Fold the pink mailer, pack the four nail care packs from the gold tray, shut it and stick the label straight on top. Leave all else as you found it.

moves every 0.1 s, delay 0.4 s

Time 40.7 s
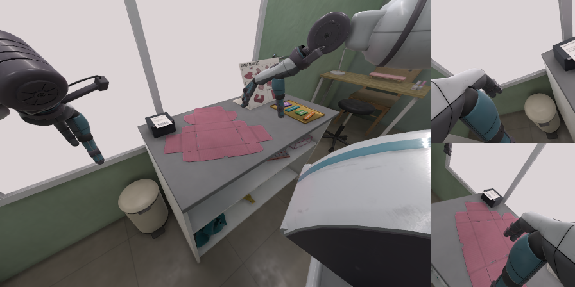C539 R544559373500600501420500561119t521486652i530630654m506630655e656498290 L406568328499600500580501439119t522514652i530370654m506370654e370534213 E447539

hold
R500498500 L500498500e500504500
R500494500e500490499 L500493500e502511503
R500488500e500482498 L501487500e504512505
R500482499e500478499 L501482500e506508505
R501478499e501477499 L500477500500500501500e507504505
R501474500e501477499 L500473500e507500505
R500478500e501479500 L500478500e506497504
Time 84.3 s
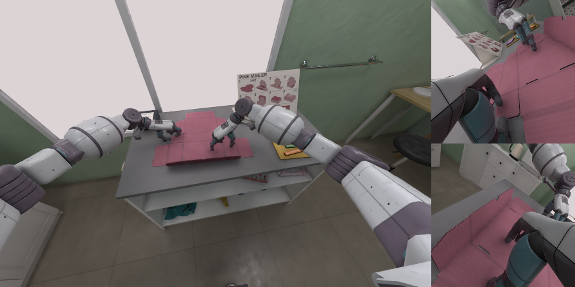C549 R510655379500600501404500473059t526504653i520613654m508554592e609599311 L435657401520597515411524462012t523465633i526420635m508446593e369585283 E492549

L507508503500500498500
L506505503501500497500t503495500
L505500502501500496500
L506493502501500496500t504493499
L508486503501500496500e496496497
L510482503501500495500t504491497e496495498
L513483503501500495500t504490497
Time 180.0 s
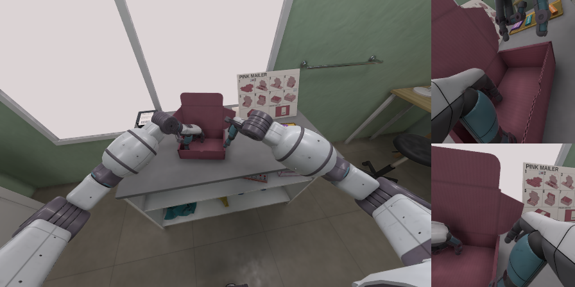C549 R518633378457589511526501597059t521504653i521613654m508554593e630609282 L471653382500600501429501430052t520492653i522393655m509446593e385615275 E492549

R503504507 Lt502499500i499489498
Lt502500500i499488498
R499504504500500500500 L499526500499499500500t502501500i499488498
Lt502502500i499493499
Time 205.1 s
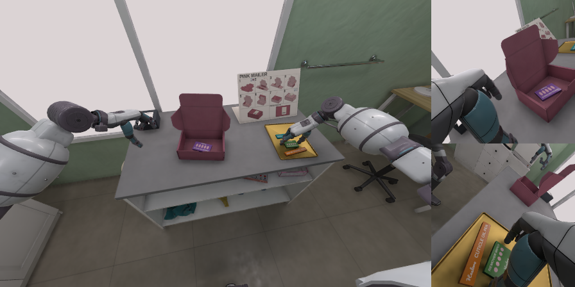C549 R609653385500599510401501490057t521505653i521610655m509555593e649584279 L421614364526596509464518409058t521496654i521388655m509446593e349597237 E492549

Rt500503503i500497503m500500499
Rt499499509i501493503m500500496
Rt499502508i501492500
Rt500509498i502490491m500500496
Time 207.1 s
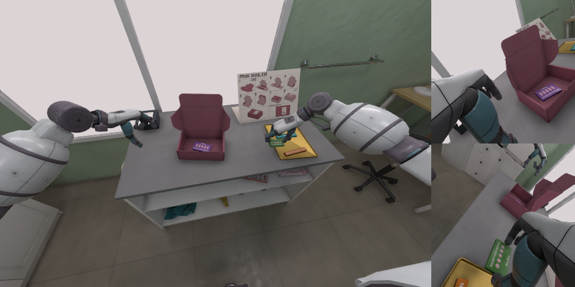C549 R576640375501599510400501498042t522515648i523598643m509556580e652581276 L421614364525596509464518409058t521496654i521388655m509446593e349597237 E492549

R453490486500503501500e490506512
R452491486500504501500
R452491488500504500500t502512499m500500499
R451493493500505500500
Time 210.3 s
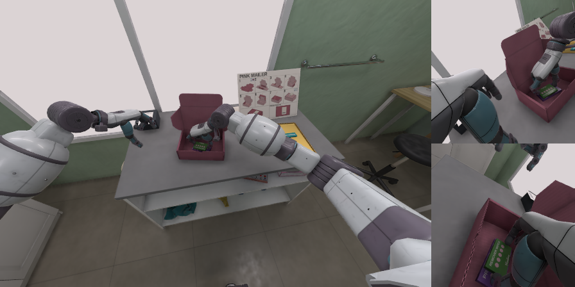C549 R481651379502599510404500528043t523514649i523599644m509556579e598608308 L421614364525596509464518409058t521496654i521388655m509446593e349597236 E492549

Rt500497501i500504508m500500507
Rt499499500m500500508
Rt499499500i500499500m500500506
Rt501499500m500499506
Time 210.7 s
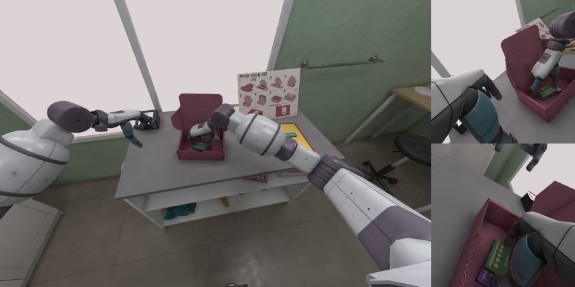C549 R481651379502599510404499528047t523512653i522604651m509555581e598608308 L421614364525596509464518409058t521496654i521388655m509446593e349597237 E492549

Rt500499500
hold
Rt499499500
hold
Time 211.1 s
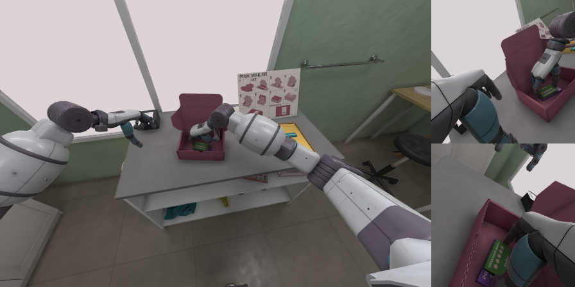C549 R481651379503599510404500528049t522511653i522605656m509555590e598608308 L421614364526596509464518409058t521496654i521388655m509446593e349597237 E492549

hold
Rt498499500
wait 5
R501493500499500501500
R501484501498500501500
R500471502496500502500
R500465501494500502500t501500500
R500468501494500502500
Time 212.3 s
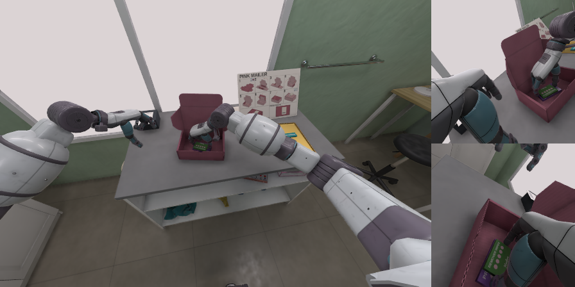C549 R481651379503599510404500528049t521510653i521605655m509554593e598608308 L421614364525596509464518409058t521496654i521388655m509446593e349597237 E492549

R500478501496500501500
R500490501
R500496501499500500500
hold
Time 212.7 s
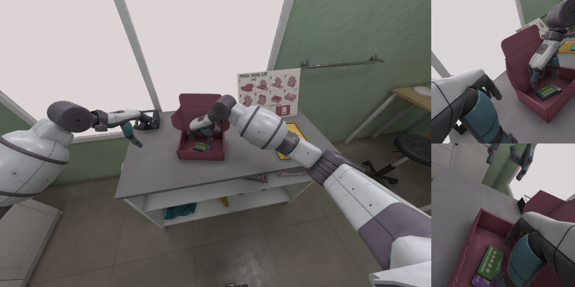C549 R481640379501600504404499528049t521510653i521605655m509554593e598604311 L421614364525596509464518409058t521496654i521388655m509446593e349597236 E492549

R500500500
hold
hold
R508500495500501500500t500502499i500498499
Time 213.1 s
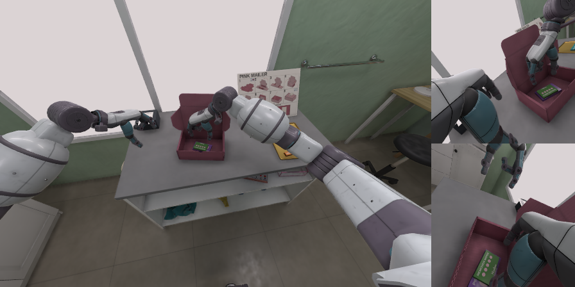C549 R481634379500600500404500528049t522510653i521605655m509554593e597602313 L421614364525596509464518409058t521496654i521388655m509446593e349597236 E492549

R517499490500503500500t500506494i500495493e520498491
R529497483500505500500t501510486i501492488e532497485
R537496478500506500500t502511481i502491483
R543498476500507500500t502507486i503491487
R545498477500508500500t501504492i501497492
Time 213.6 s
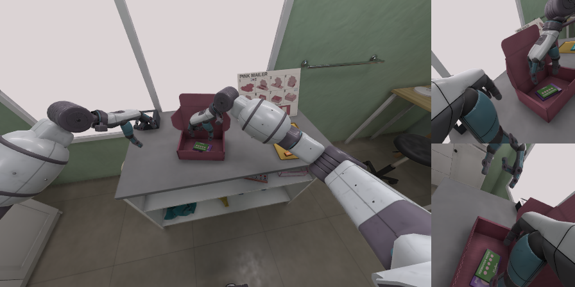C549 R483634378500600500404500530047t522511653i522604654m509554593e599602312 L421614364526596509464518409058t521496654i521388655m509446593e350597236 E492549

R547499481499507500500t501504498i501497497
R548500486499507500500t500503499i500500501
R549502491499507500500t500499500i500498500
R549503495499508500500t500501500
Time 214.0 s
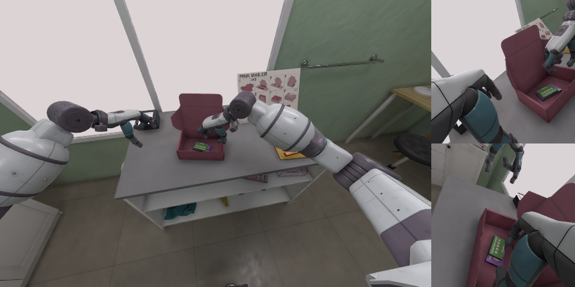C549 R500632369500600501408499539029t524524635i524592637m509554593e615601303 L421614364526596509464518409058t521496654i521388655m509446593e349597236 E492549

R548505504499510500500i500496498m500500499e532482474
R546507513500512500500i500499500m499500500e526483478
R545508519500513500500e521486481
R545509522500514500500m500500501
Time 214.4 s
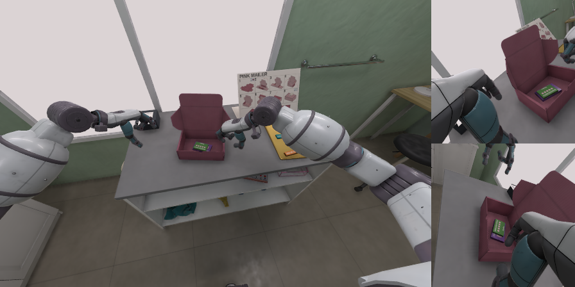C549 R521633363499600500413499549026t524526633i525590636m509554593e633597290 L421614364526596509464518409058t521496654i521388655m509446593e349597236 E492549

R545508523500514499500
R546509522500514499500
R546509522500514500500
R545509522500514500500
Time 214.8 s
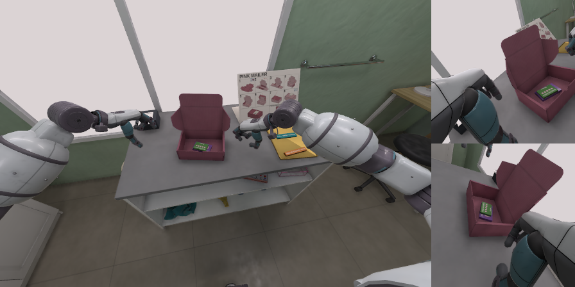C549 R541635368499600500423499564024t524527633i525589635m508554593e645590279 L421614364526596509464518409058t521496654i521388655m509446593e349597236 E492549

R545508522500514499500
R545508522500514499500
R545508523501514500500e507493493
R545509523501514500500e506493495
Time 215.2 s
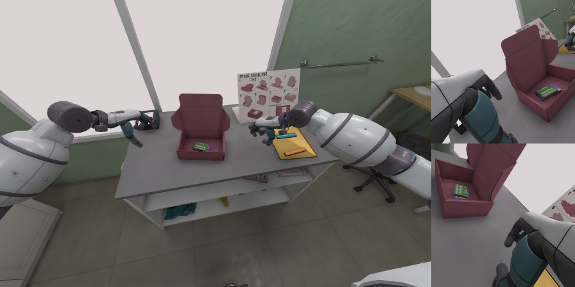C549 R563640379499600500441500580024t524527633i525589635m509554593e652585272 L421614364526596509464518409058t521496654i521388655m509446593e349597237 E492549

R545509522500514499500
R545508522500514499500
R544508522501514499500
R541508520501513499500
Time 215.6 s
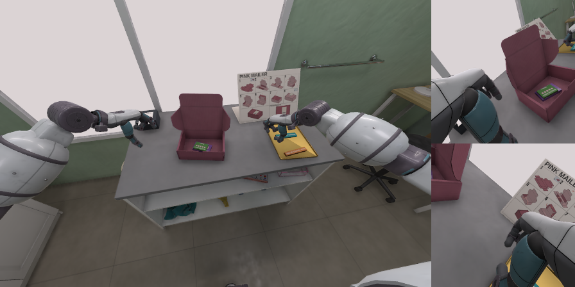C549 R581642388499600500456500590024t524527633i525589635m509554593e654583270 L421614364526596509464518409058t521496654i521388655m509446593e349597236 E492549

R531506516500510500500
R521504511500507500500
R510502505501504499500
hold
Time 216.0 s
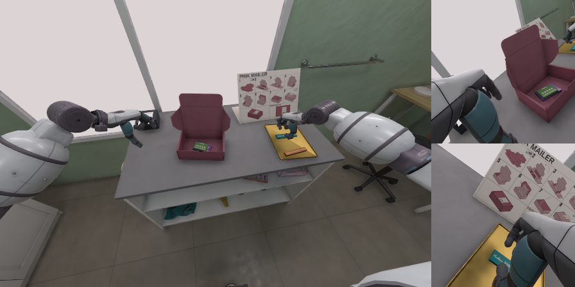C549 R601646397499600500476500597024t524527633i525589635m509554593e655582269 L421614364526596509464518409058t521496654i521388655m509446593e349597236 E492549

hold
R500500500
hold
hold
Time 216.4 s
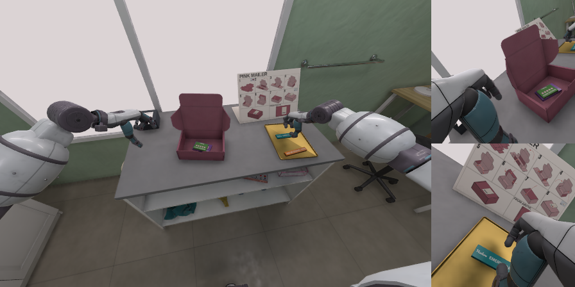C549 R608647401499600500485500599024t524527633i525589635m509554593e654583269 L421614364525596509464518409058t521496654i521388655m509446593e349597236 E492549

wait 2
R502512501
R504523502
R503525501
R502518500
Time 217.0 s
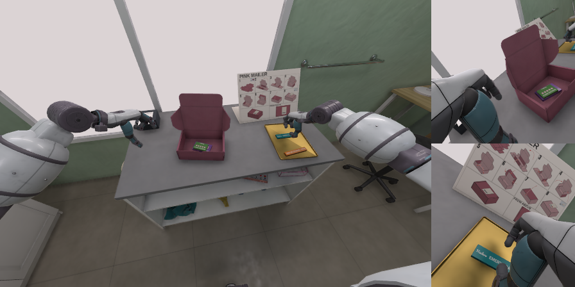C549 R608647401500600501485499599024t524527633i525589635m509554593e654583269 L421614364525596509464518409058t521496654i521388655m509446593e349597236 E492549

R501512500
R499507500
R499503500
Ri500501500
